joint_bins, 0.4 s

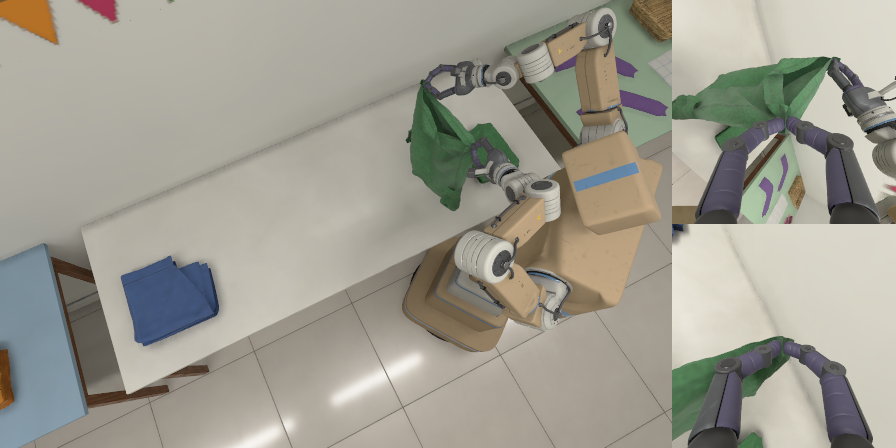R joints 137 32 -107 108 -68 -12 -139, 538 -212 507, 81 7 -58, 36 -84 41, 0, tips 0 -10 144, 0 6 144. L joints 136 9 -79 125 -67 -9 -10, 329 -64 508, 58 -58 -58, 34 -47 81, 0, tips 0 9 144, 0 -6 143. Torso joints 567. Base. Camera 378 613 1512, 18 -28 -94, -87 -48 -2

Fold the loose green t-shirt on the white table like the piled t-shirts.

128 127 128 127 128 128 128 0 128 128 128 128 128 128 128 129 128 128 128 128 128 0 128 128 128 128 128 128 128 118 112 128
